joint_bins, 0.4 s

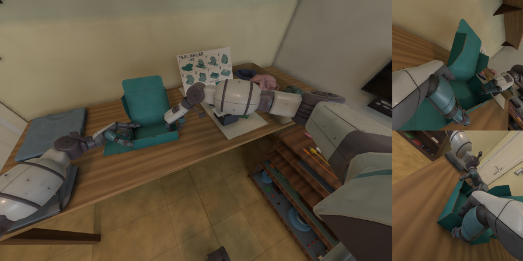R joints 90 51 -73 103 87 -50 -41, 711 -129 45, 18 2 -98, 16 99 5, 8, tips 20 37 153, 24 74 154, 9 57 79. L joints 71 45 -55 85 129 -44 0, 743 83 64, -37 -86 -34, -92 38 5, 76, tips 21 4 154, 21 -130 152, 9 -54 93. Torso joints 403. Base. Camera 213 -33 591, 60 -27 -75, -42 -91 0

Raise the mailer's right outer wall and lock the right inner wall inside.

147 115 110 129 92 95 169 23 128 126 128 127 130 128 128 128 128 128 128 128 128 128 128 128 131 128 128 128 128 128 128 128 128 128 128 128 128 128
